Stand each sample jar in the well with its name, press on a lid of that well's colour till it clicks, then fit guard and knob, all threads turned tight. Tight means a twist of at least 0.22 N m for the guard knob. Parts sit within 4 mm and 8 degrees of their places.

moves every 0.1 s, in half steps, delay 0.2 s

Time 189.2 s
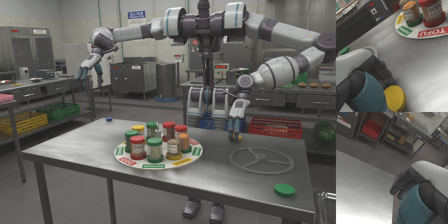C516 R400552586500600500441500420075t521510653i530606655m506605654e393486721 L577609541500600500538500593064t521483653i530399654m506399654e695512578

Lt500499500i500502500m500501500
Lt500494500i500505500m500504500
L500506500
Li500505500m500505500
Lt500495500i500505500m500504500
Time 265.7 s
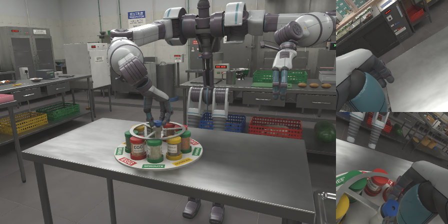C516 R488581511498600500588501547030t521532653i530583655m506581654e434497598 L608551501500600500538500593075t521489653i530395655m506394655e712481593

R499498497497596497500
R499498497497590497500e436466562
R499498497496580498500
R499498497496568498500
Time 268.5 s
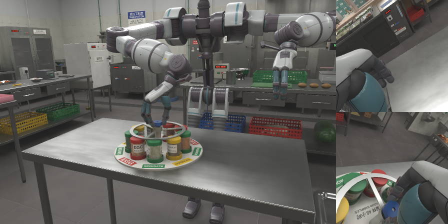C516 R488581511501600499404500472030t519531653i530581655m505580654e435494597 L608552501500600500538500593075t521489653i530395655m506394655e712481593

Rt501506499i500497499m500498499
Rt500499500i500501500m500501500
R498500499
Ri499501500m500501500
R499502502502496501500t500501500m500501500
R501502503502482501500t500498500i500504500m500504500
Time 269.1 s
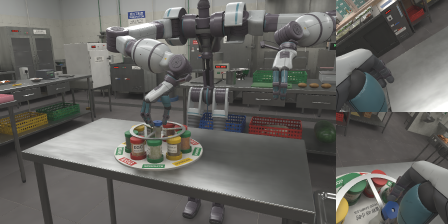C516 R488580511500600499404500471034t519527653i530582655m505581654e435494596 L608552501500600500538500593075t521489653i530395655m506394655e712481593

R500500500500466500500t501495499i500509499m500507500
R498500499500438500500t502492499i500512499m500510500e455472533
R500500500500412500500t502496500i500508500
R499498502500398500500i500503500e430462562
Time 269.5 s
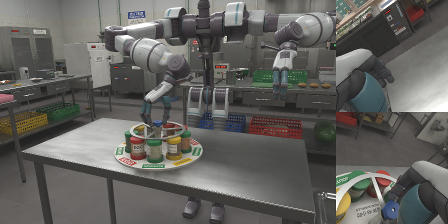C516 R488581511500600500414500448046t520523653i529591654m505588654e431491600 L608552501500600500538500593075t521489653i530395655m506394655e712481593

R498500504499396497500t501501500m501502500e430464566
R499498502499396497500
R499500502499398497500e452464551
R500498500499410497500t500501500
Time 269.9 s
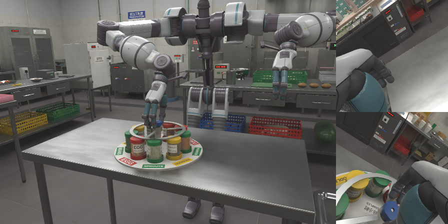C516 R488581511499600500472500404051t521522653i529594654m506593654e418484612 L608552501500600500538500593075t521489653i530395655m506394655e712481593

R500496500500424496500
R502500501502432496500e501444498
R499498497501444498500e517430481
R500496496499458497500e523434477
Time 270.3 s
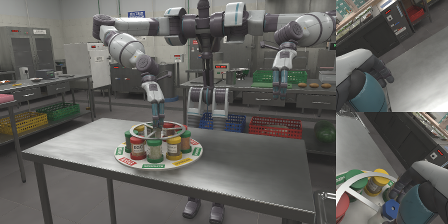C516 R488581512499600500530501405050t521523653i529594654m506593654e414474615 L608552501500600500538500593075t521489653i530395655m506394655e712481593

R499498497501464498500
R499500497501466498500e503502497
R501498498500466500500e483550514
R499502502500464500500e474584526
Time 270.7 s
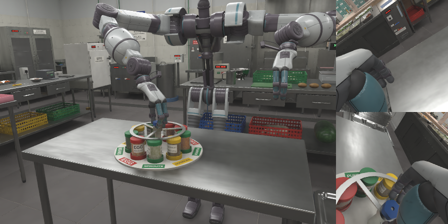C516 R488581511499600500556500417050t521523653i529594654m506593654e418466612 L608552501500600500538500593075t521489653i530395655m506394655e712481593

R497502503500458500500
R498496499501450498500
R500498500501444498500
R502502501500438500500
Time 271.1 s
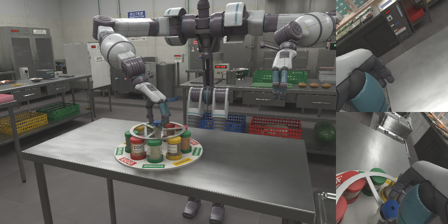C516 R487580511500600500578500438050t521523653i529594654m506593654e414482616 L608551501500600500538500593075t521489653i530395655m506394655e712481593

R501502498499428502500
R501502498501418503500e552538450
R501504498502408501500
R501500498502400501500e584514421
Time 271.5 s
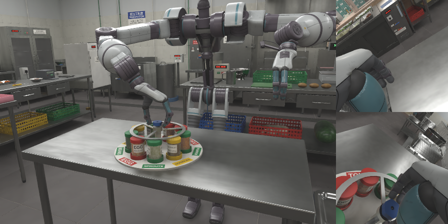C516 R488581511500600499599500484050t521523653i529594654m506593654e420495611 L608551501500600500538500593075t521489653i530395655m506394655e712481593

R503502499501398503500
R503498497500396504500e601494417
R503500499502396505500
R501500498501396507500e599484431
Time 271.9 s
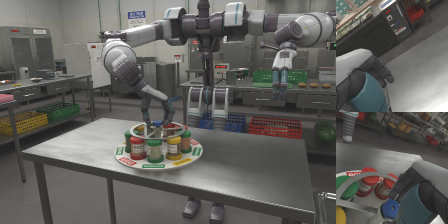C516 R488581511502600499584499554050t521523653i529594654m506593654e437497595 L608552501500600500538500593075t521489653i530395655m506394655e712481593

R500502500499396506500
R499498497499398506500e571474456
R498498499501420507500
R499496497499444506500
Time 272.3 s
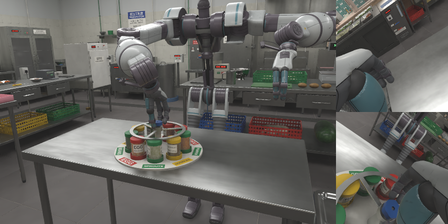C516 R488581511503600499525500597050t521523653i529594654m506593654e454495584 L608552501500600500538500593075t521489653i530395655m506394655e712481593

R498502499500470504500
R496500498
hold
hold
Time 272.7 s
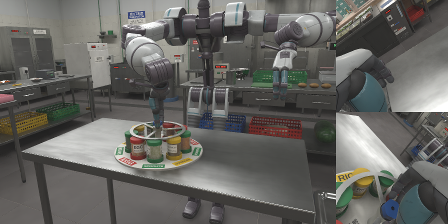C516 R488581511501600500499500600050t521523653i529594654m506593654e458493582 L608552501500600500538500593075t521489653i530395655m506394655e712481593

Ri500499500m500499500
Rt500504500i500496500m500496500
Rt500508500i500492500m500492500
Rt500510500i500490500m500490500
R500500500500502500500t500510500i500489500m500489500
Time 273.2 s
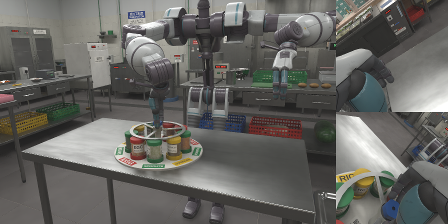C516 R488581511500600500499500600043t521526653i529590654m506589654e458493582 L608552501500600500538500593075t521489653i530395655m506394655e712481593

Rt500509500i500497500m500495500
Rt500503499i500496499m500499499
R501500498500504500500t502516496i500488497m500496498
R500500500500516500500t503528490i500480493m500491496
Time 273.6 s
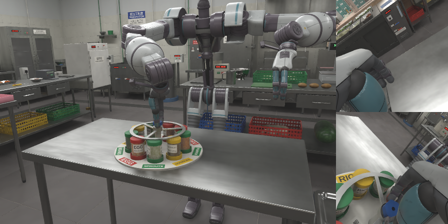C516 R488581511500600500500500600032t521532654i529585655m506583655e458493582 L608551501500600500538500593075t521489653i530395655m506394655e712481593

R500500500500534500500t504532488i500477492m500490496e489504506
R500500500500562500500t504533488i499475492m500489496
R500498500498588499500e451514529
R497498501498600499500t504532489m501490497
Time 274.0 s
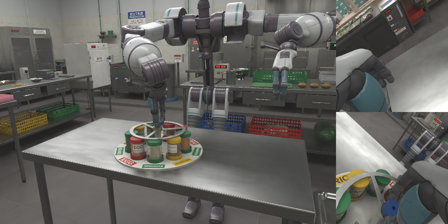C516 R488581511499600500525500597028t521534652i531584654m506581653e456494584 L608552501500600500538500593075t521489653i530395655m506394655e712481593

R498500499499602497500e414512554
R498500499499604497500
R498498499499604497500e401504575
R498498499497604497500
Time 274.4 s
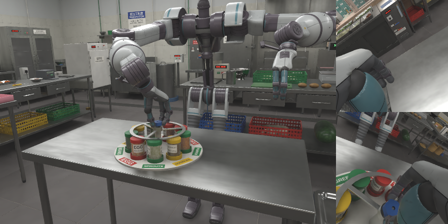C516 R488581511499600501584501555028t520534653i530584654m506580654e439497594 L608552501500600500538500593075t521489653i530395655m506394655e712481593

R498498499496602498500e408486583
R498498499496596498500
R499498497496590498500e436466562
R499498497496580498500
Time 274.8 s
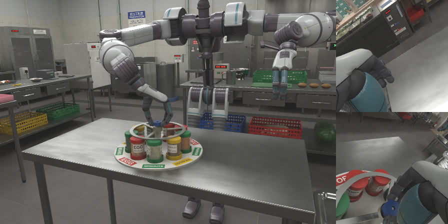C516 R488581511499600501599502485028t521534653i530584655m506580654e421494609 L608551501500600500538500593075t521489653i530395655m506394655e712481593

R499498497496566498500e468448530
R499498497496558498500
R500498496498554499500e497416497
R500498496497548501500
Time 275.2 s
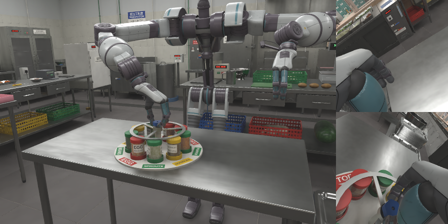C516 R488581512500600501578501438028t521533653i530584655m506580654e414484616 L608551501500600500538500593075t521489653i530395655m506394655e712481593

R499498497497542501500
R499498497500538500500e508454491
R499498497500536500500e499490502
R499498497499536502500
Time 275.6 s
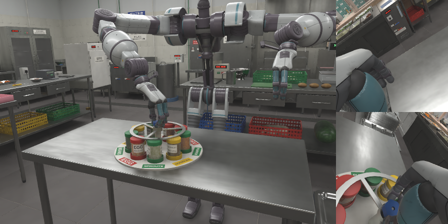C516 R488581512500600501554500416028t521533653i530583655m506580654e416469613 L608552501500600500538500593075t521489653i530395655m506394655e712481593

R499498497499542502500t505534488m500492497
R499498497499552502500
R499498497497562501500
R497498497497570501500e503548497
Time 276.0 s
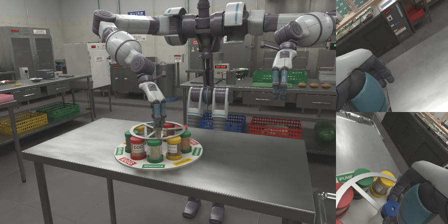C516 R488581512500600501526501403028t521533653i530584655m505580654e414475615 L608551501500600500538500593075t521489653i530395655m506394655e712481593

R497498497500584500500
R499498497499596502500e538536457
R499498497499602502500
R499498497499604502500e564530436
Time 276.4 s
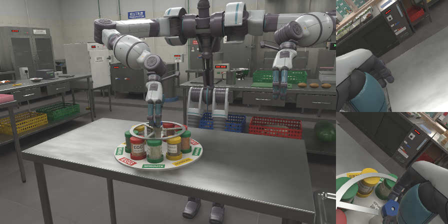C516 R488581512501600500468501405028t521533653i530583655m505579654e417485612 L608551501500600500538500593075t521489653i530395655m506394655e712481593

R497498497501604503500
R499498497503596503500e572530437
R498498499503574503500
R498498499501548503500
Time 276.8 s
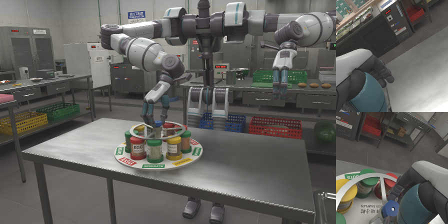C516 R488581511501600499413501451028t520533653i530583654m505579654e430492600 L608552501500600500538500593075t521489653i530395655m506394655e712481593

R498498499501524503500
Rt508534488m501492497
hold
hold
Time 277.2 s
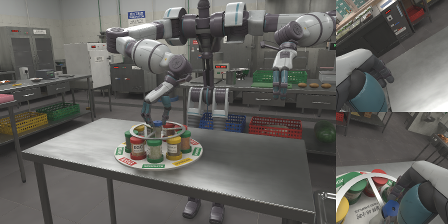C516 R488581511500600499404500472028t519533653i530583654m505580654e435495597 L608551501500600500538500593075t521489653i530395655m506394655e712481593

Rt504523494i499484496m501495499
Rt501505499i500496499m500499500
Rt499500500i500501500m500501500
R498500499500498500500t500500499
Rt500500499i500501500m500501500
R500500500502494501500i500501500m500501500
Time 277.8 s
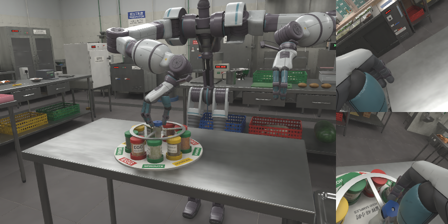C516 R488581511500600499404500472032t520530653i530584655m505580654e435495597 L608552501500600500538500593075t521489653i530395655m506394655e712481593

R500500500502482501500t500498500i500504500m500504500
R500500500502466501500t501495500i500507500m500510500e476480516
R497500501500438500500t502491501i500509500m500514500
R500500500500412500500t502494501i500505500m500509501e437462551
